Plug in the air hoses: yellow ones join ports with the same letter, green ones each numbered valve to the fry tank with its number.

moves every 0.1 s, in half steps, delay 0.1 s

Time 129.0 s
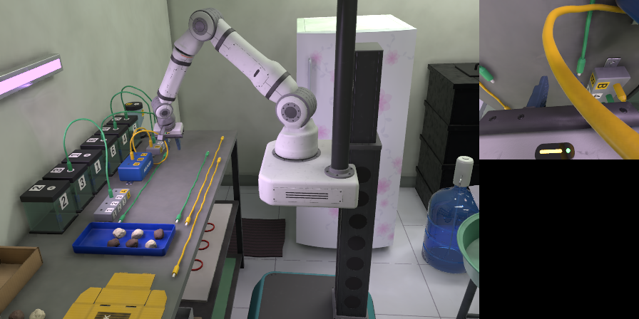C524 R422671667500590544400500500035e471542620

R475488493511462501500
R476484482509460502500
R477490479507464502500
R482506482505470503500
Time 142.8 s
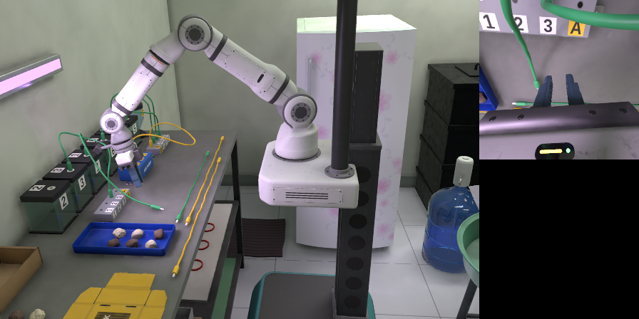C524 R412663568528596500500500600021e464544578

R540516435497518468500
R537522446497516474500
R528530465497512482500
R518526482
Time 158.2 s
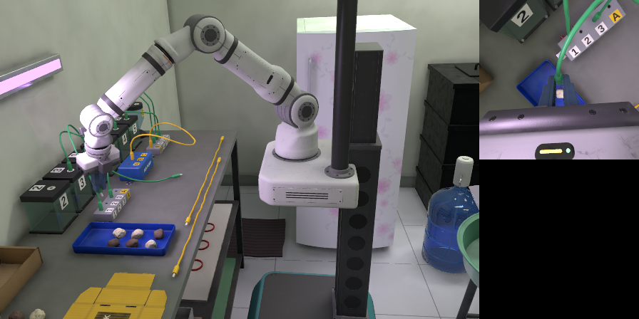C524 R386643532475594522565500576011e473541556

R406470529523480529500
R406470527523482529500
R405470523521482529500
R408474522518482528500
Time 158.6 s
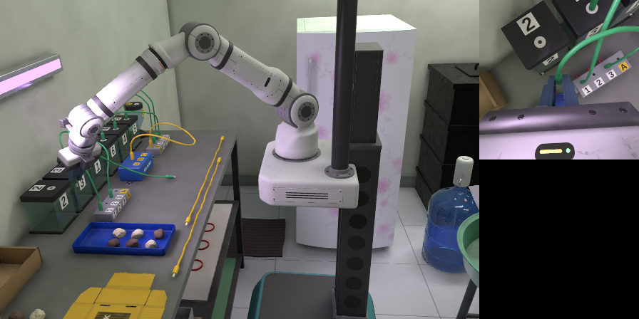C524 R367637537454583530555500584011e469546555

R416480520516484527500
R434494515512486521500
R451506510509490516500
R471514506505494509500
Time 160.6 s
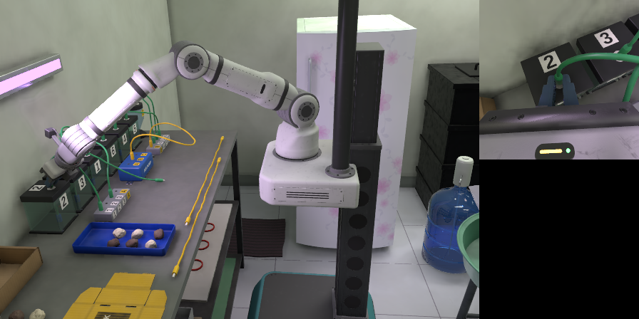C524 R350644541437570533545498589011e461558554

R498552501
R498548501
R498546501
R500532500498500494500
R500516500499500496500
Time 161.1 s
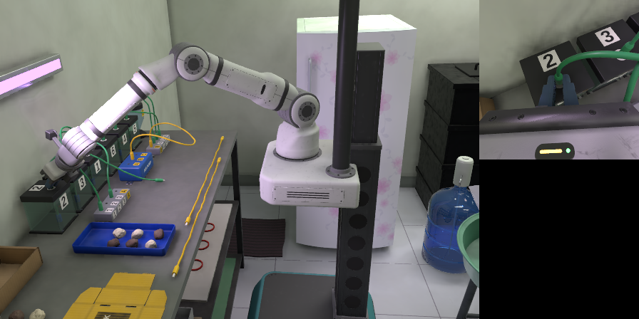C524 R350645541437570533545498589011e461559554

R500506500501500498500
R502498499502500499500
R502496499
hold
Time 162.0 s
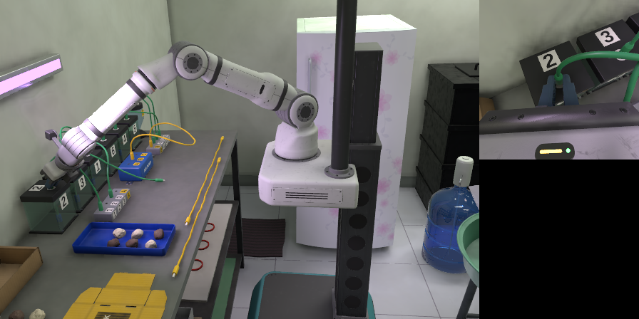C524 R350644541437570534545498589020e462557554

hold
hold
R506492498
R518476491497500503500
R535466484493496498500
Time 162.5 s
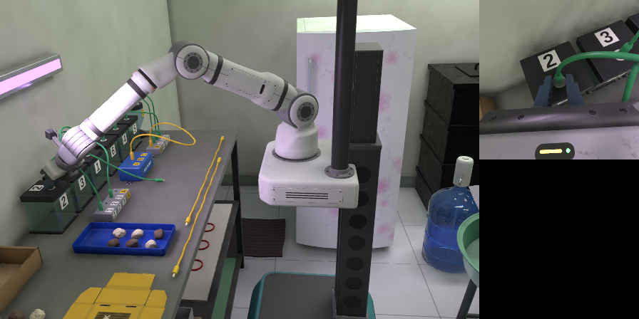C524 R351643540437570534545498589021e463555554

R552466479490490488500
R561478481490484480500
R564496484488478474500
R568508491489474470500
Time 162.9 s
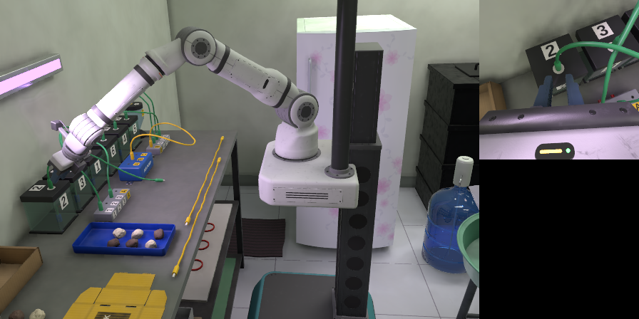C524 R361638537441577524538500593021e470544557

R572512498489474468500
R576512505491474469500
R577514514493472469500
R570520528495470468500
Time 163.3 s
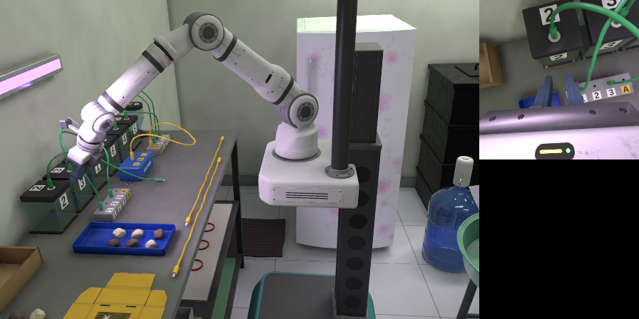C524 R376640537455589510520500598021e475536563

R562524543496470470500
R555526555498470470500
R552528564500470471500
R546530572500470471500
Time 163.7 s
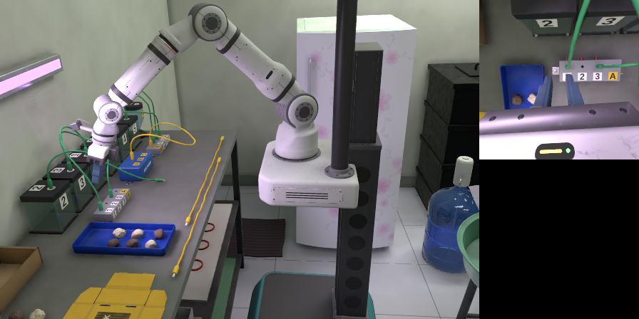C524 R388645546474596500500500600021e476534570

R543532577503468472500
R541534580504468472500
R542534582507468473500
R544534583507468473500
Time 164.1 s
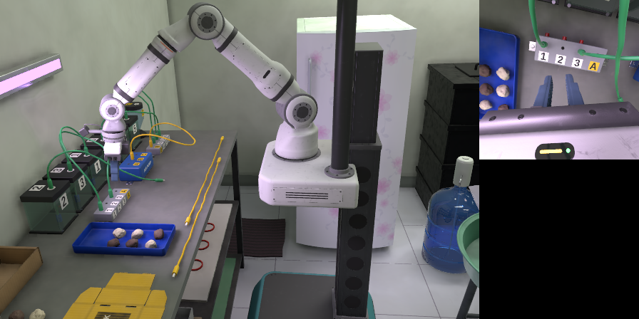C524 R397651561493600499479500598021e473535577

R544534583507468475500
R542530584509468474500
R541528584512468476500
R541524584514468475500
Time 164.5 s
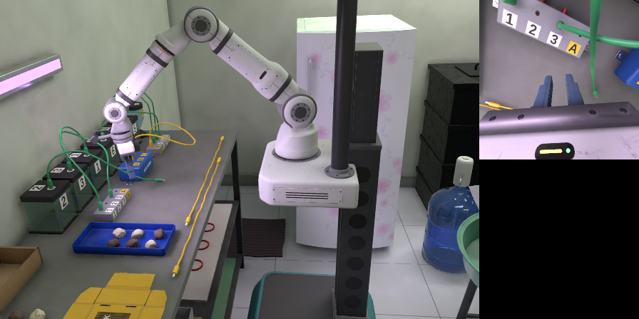C524 R405657578510599504457500590021e469538583

R538520583514468477500
R533520580515470479500
R530524577515472481500
R526528563513476486500
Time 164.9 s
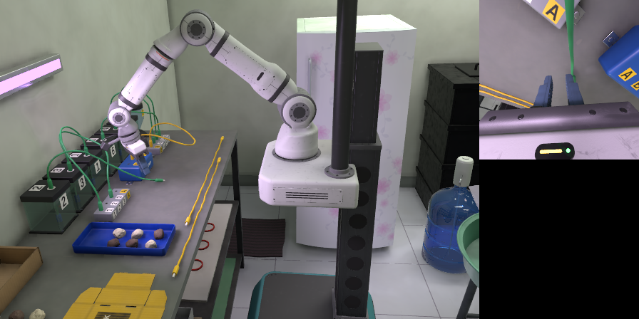C524 R412662595523596517439500579021e466541588

R519534545508484491500
R513528523505492495500
R505516509
hold
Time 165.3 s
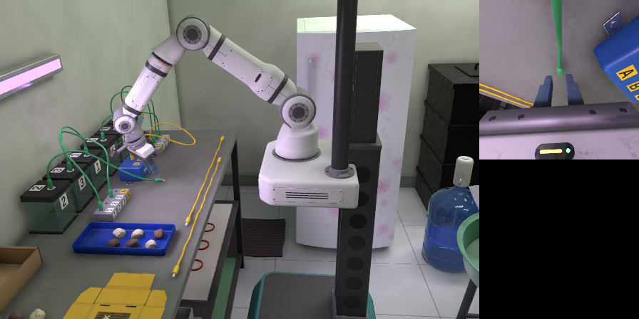C524 R416668603527593525431501573021e463544589

hold
hold
R504514505502500499500
R509528510
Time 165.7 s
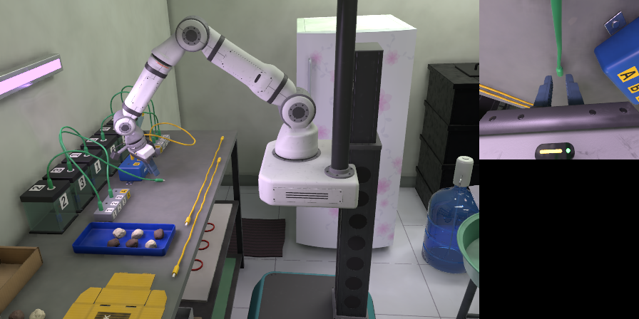C524 R416668603527593525431500573021e463545589

R512536513
R509530510
R508524506
R505518505
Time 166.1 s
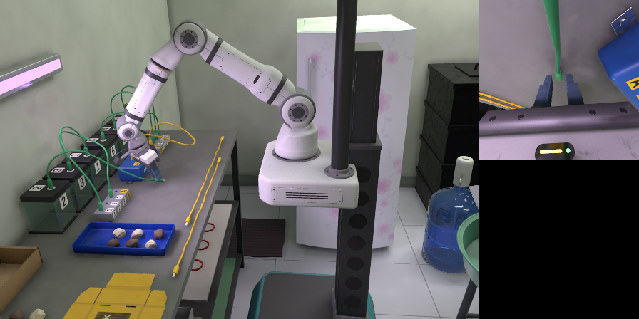C524 R418675605527593526431500573021e460548590

hold
R501502502
hold
R500500500502500499479
hold
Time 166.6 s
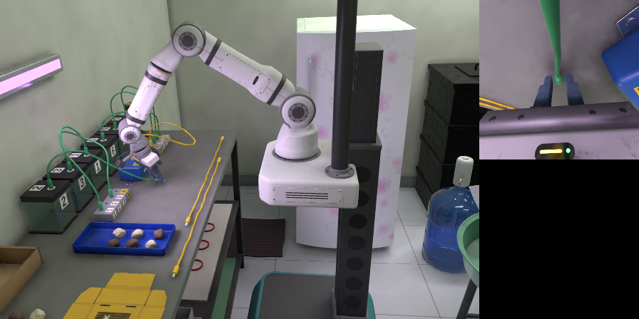C524 R418676606527593526431500573021e460548590

hold
hold
hold
hold
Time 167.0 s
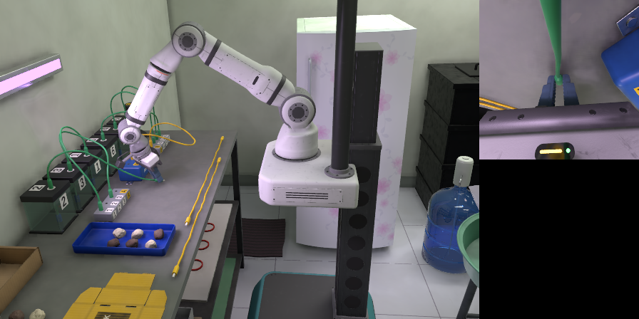C524 R418676606527593526431499573011e460549590

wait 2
R497474490497504503500
R494452479493510506500
R487444460489520512500
R482458445486528516500
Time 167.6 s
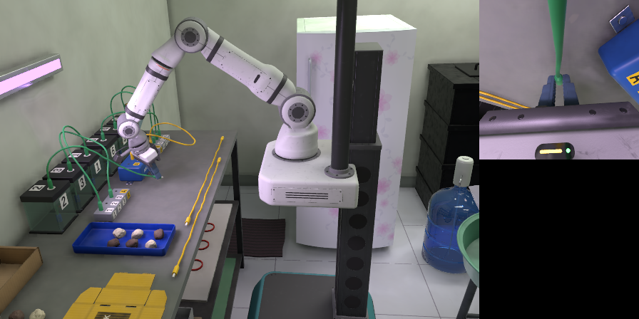C524 R417669602525595521436500577011e464543590

R476472436485532521500
R475478434488532522500
R475484434488534522500
R471486433488534522500
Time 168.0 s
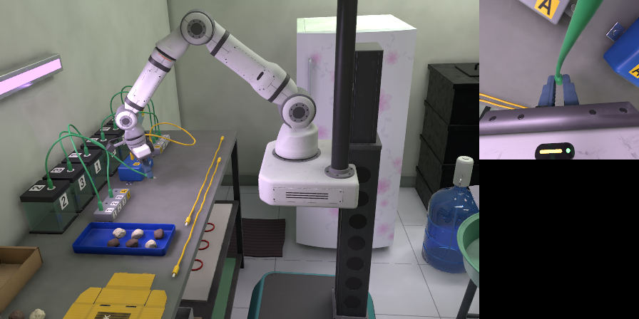C524 R412664589514599508455499589011e468539587

R469488434488532524500
R467486435491532526500
R467488437493532525500
R466490439495532526500
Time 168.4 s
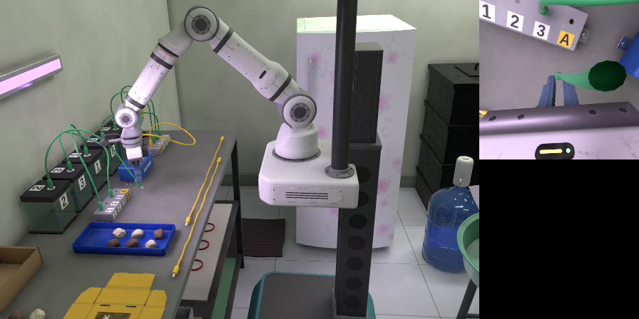C524 R406662575498600500477500597011e471536583

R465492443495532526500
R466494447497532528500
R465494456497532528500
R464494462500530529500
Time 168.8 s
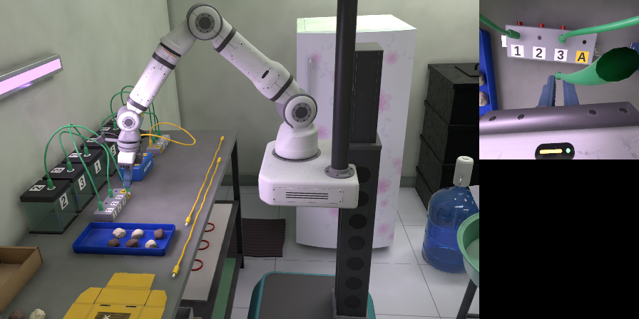C524 R399661565479598500499500600011e473535577

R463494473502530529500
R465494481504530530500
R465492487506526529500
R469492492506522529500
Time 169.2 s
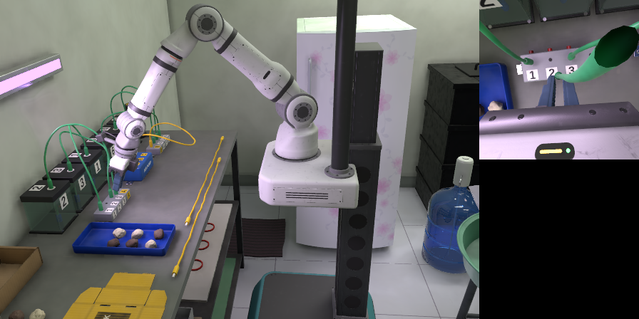C524 R393660560462592507517499599011e474535573

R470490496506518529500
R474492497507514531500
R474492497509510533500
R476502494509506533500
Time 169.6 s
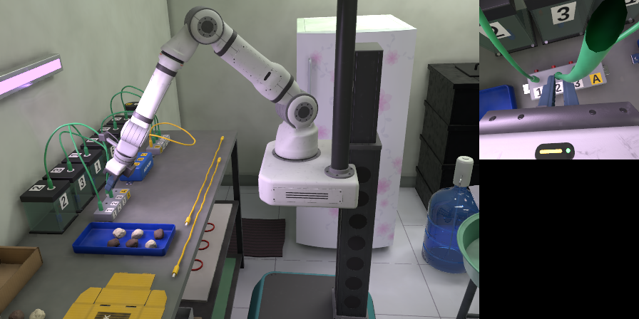C524 R387659559444581517528499596011e473537567

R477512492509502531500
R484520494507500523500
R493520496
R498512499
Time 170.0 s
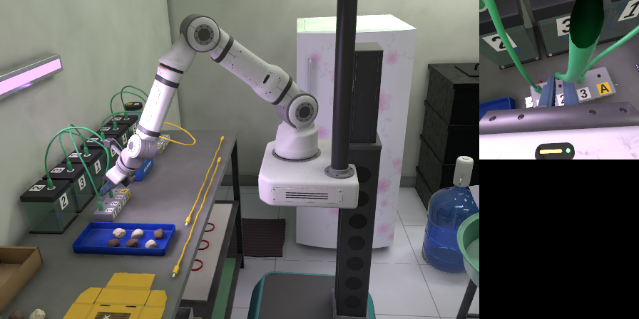C524 R383662558432571521529500596011e470542563

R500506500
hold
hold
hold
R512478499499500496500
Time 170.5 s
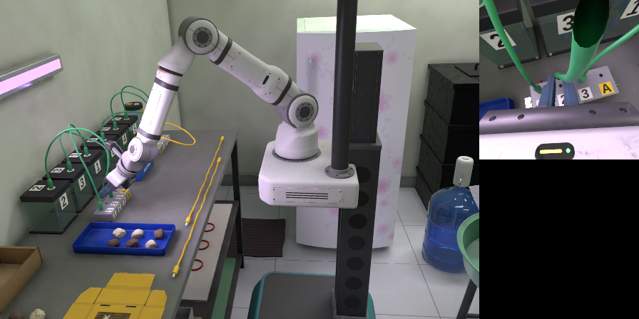C524 R383663558432571521529500596011e469542563

R527460494497502488500
R552460487491502476500
R571482480488504466500
R580502473487502462500
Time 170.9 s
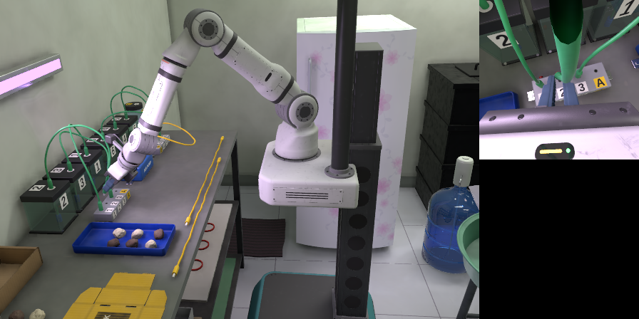C524 R391657556441578519530500595011e477534565

R578512467487500460500
R575518464487498460500
R573522463486496458500
R569522464486496458500
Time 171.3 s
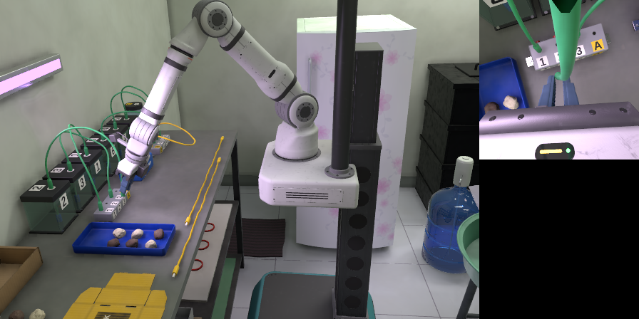C524 R406659550463592512531500595011e480531565

R561520466486494458500
R552520471486492458500
R547518476488490458500
R541514482489490460500
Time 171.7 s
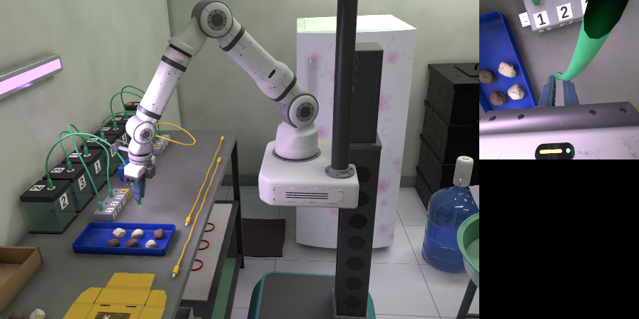C524 R417663545490599503526500596011e478533565

R538512487489490460500
R533512491489490460500
R529512494490490459500
R528512496493488460500
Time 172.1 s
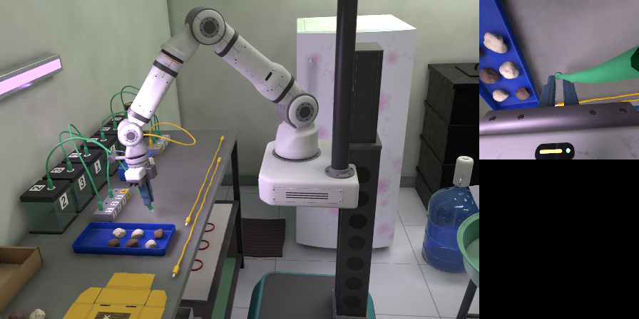C524 R424665542518598496520500598011e472539565

R526514497493488460500
R527516499493488460500
R525516499495490460500
R527514499495490460500
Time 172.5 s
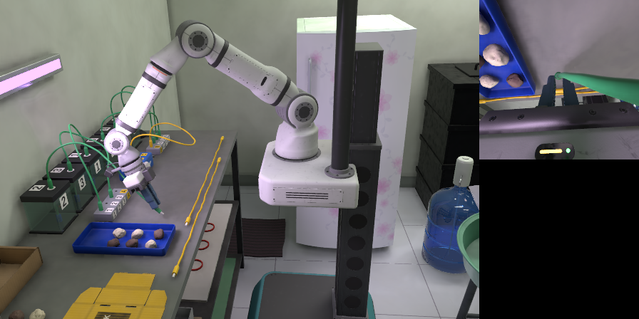C524 R430668542545589495512500599011e463549565

R525510499497490459500
R525506501497488459500
R525504501497488461500
R523510500498490463500
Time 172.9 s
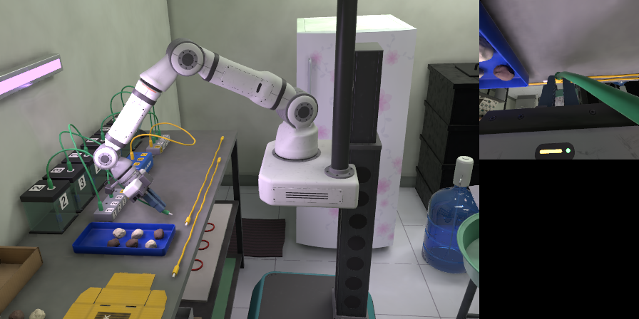C524 R435670542568573497504500600011e456561563

R519518501499492467500
R513524501500494477500
R508524500
R504516499499498498500
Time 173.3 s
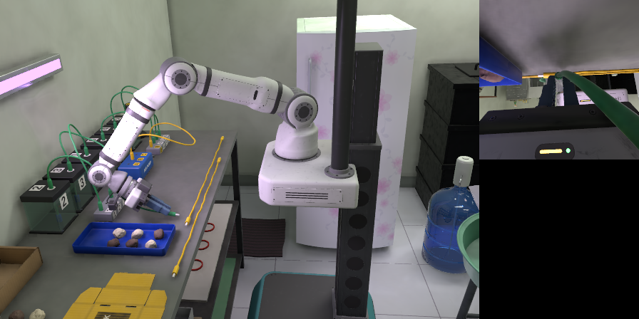C524 R438673542581559501499500600011e452572561

hold
R498500501500500500500
hold
hold
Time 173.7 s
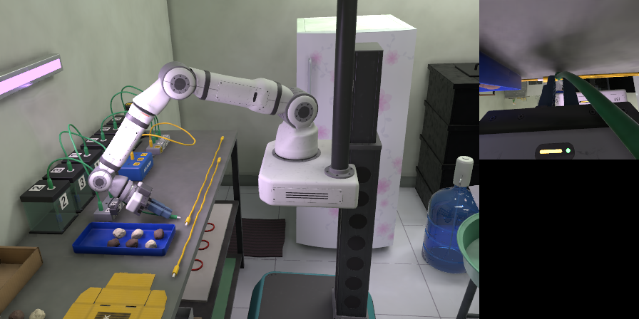C524 R438675542581558501499500600011e451573561

hold
R502500499500500500510
hold
hold
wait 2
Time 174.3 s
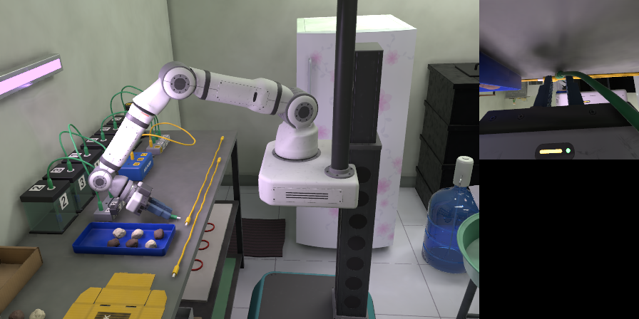C524 R438675542581558501499500600021e451573561

hold
R500490500
R500474500
R498458501501500504500
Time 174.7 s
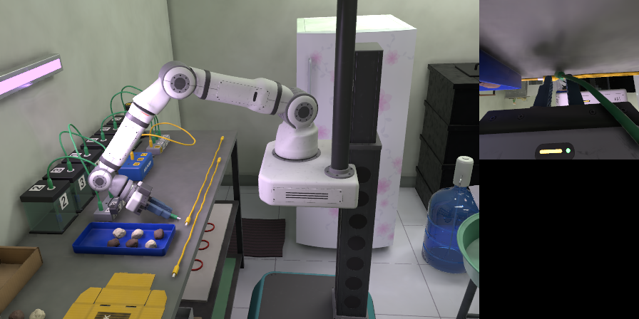C524 R438673542581558501499500600021e452571561

R496454501501500510500
R492462500500500521500
R490482501501500531500
R485494500500500535500
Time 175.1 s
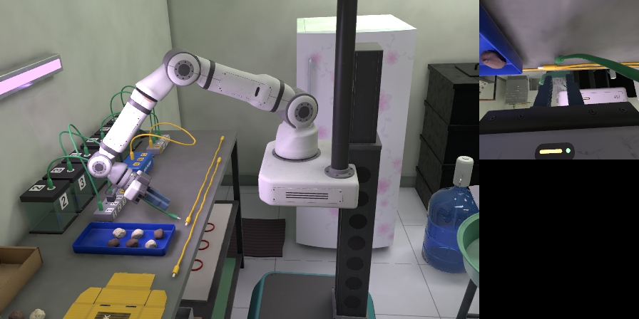C524 R437666542573568501499500600021e457560562

R483498499500500537500
R485502500499500534500
R496518501500500523500
R504526501501500510500
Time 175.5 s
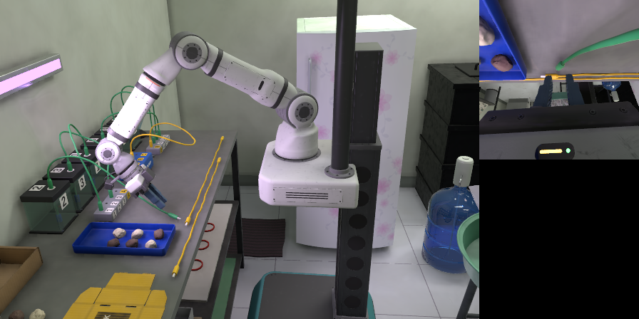C524 R434666542557582501499500600021e462552563

R504520499
hold
hold
R505502503499516504500
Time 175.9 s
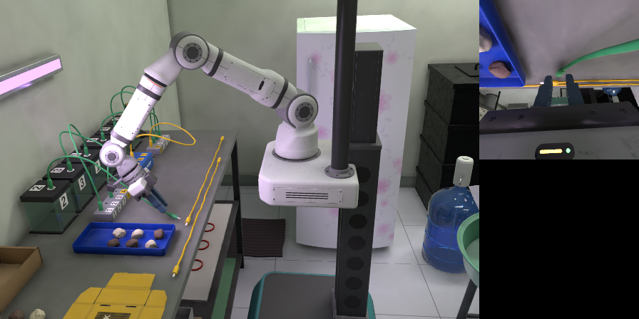C524 R435670542555583501499500600021e462552562

R512506505501530510500
R515508508501538512500
R516510504501538512500
R515520502502532508500
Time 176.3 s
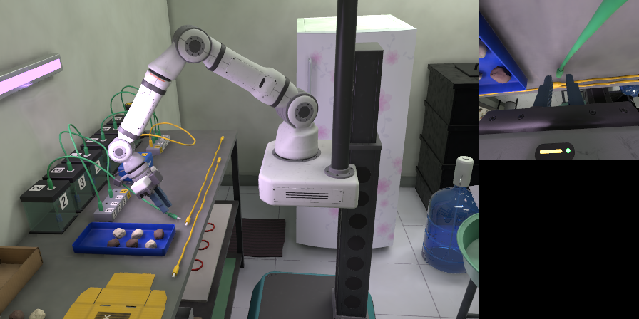C524 R438671543548587489522500598021e464547566

R517526501502524506500
R516528498501512504500
R513522496
R510512497
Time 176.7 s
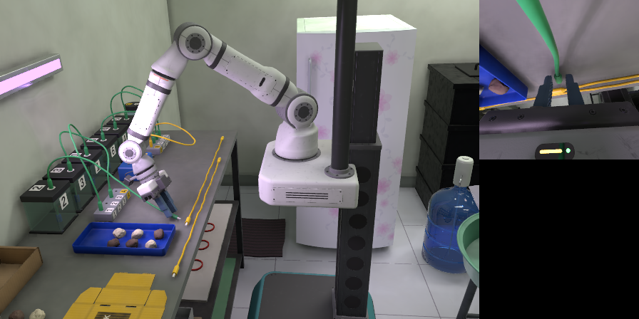C524 R441676542544589485532500595021e464547567

hold
R500500500
R498500501500500500479
hold
R500500500
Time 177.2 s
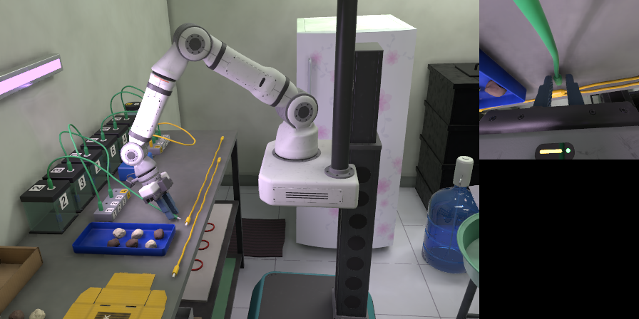C524 R441677542544589485532500595021e464547566

hold
hold
hold
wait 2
R492476500502502506500
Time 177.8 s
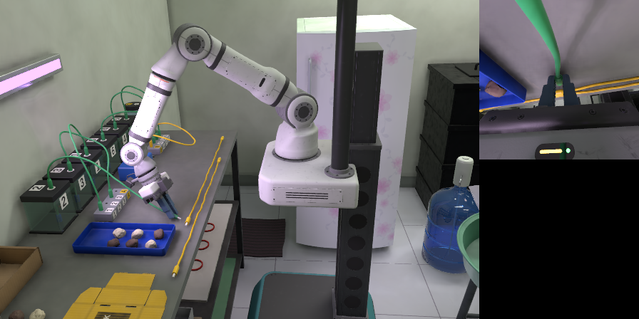C524 R441677542544589485532500595011e464547566

R484456502503504512500
R470452504508506523500
R459470508513508530500
R448480507514508535500
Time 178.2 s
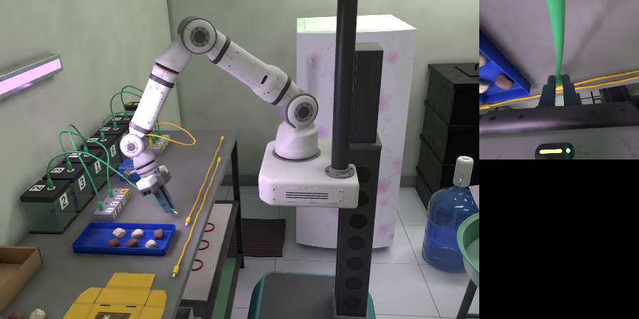C524 R437670543534593487535500594011e471540567

R446480509515508537500
R447476511517508537500
R446474513517508537500
R440476517519508536500
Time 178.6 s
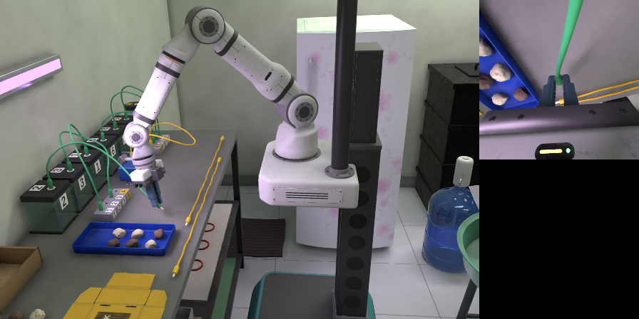C524 R426666545509600496540500592011e476534567

R439480519519506536500
R435484521519506536500
R434488523519506536500
R429490528519506538500
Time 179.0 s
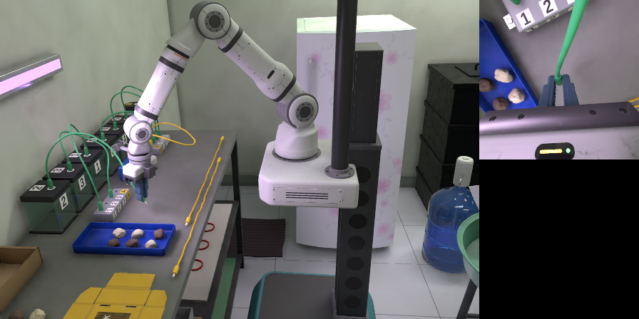C524 R413662548484598508544500590011e478533565

R428490533519504538500
R426490538521504536500
R426488538521502536500
R426488532521500538500
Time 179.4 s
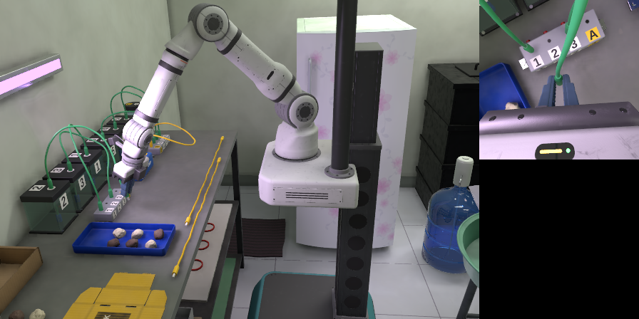C524 R399660555461590521547500589011e476536564

R431486522521498538500
R441496511518498532500
R454508505513498525500
R471520502509500516500
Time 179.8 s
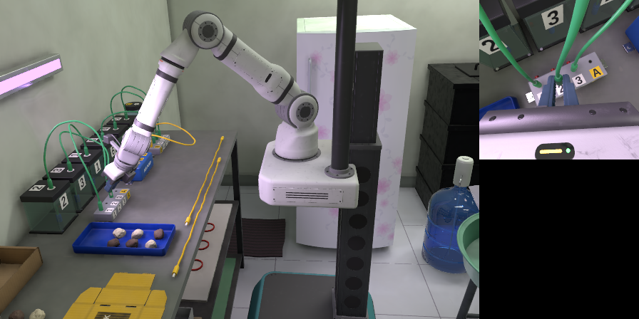C524 R386659558441575530545500589011e471541561

R487520499505500509500
R498514499
hold
hold
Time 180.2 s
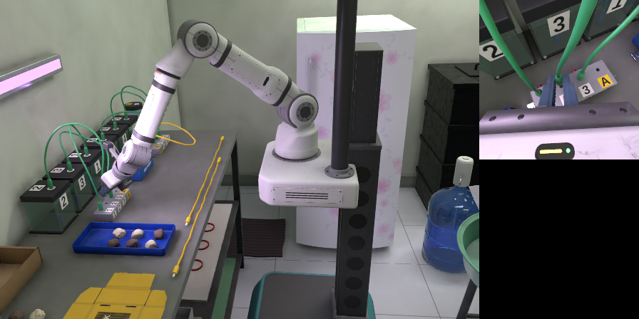C524 R383662558437571532545500589011e469544560

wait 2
R502506501
R503512503
R501516504
R501512502
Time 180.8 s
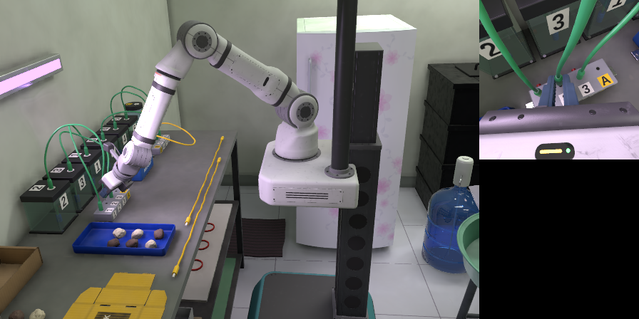C524 R383664558437571532545500589011e468545560

R500512500
R500514500
R500520500499500498500
R500526500497500497500
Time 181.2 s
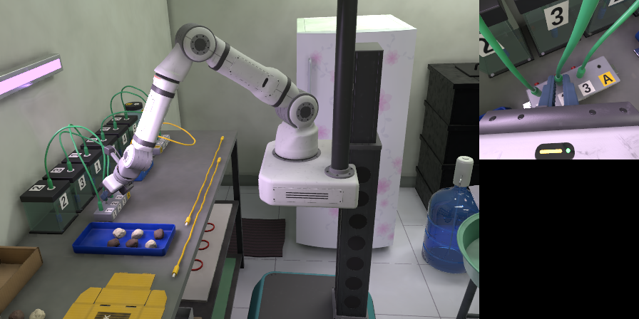C524 R383667558437571532545500589011e467547559

R501534502496500495500
R501536502
R501540502498500492500
R501538502
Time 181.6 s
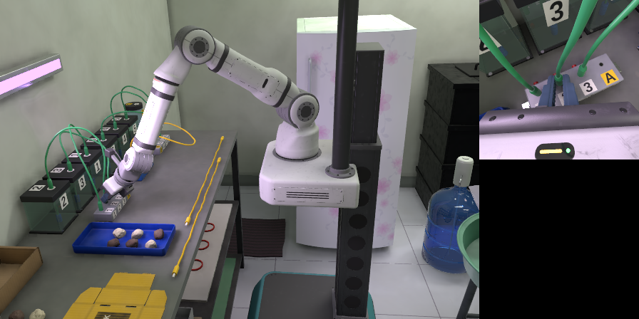C524 R383669558437571532545501589011e466549559

hold
R501532502
R501522502498500494500
R501510502499500498500
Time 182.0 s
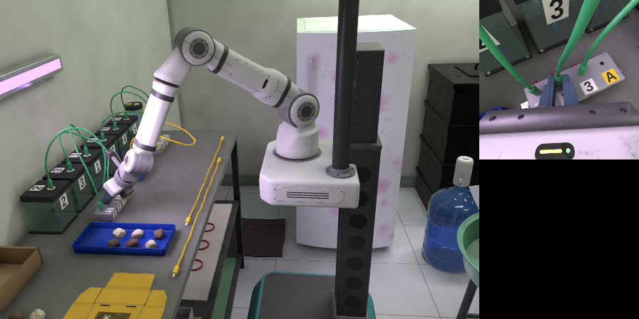C524 R383669558437571532545500589011e466549559

R501502502500500500500
R501496502
R501494502502500499500
hold
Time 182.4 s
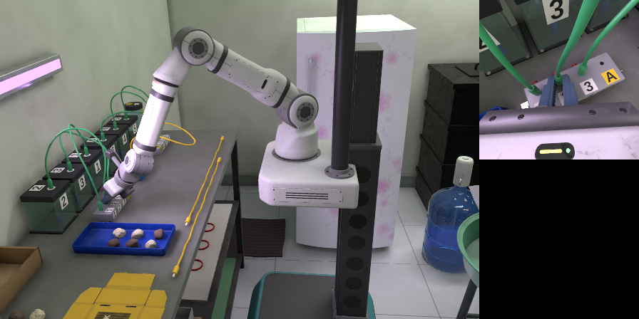C524 R383669558437571532545500589011e466548559

hold
R501494502501500502510
hold
hold
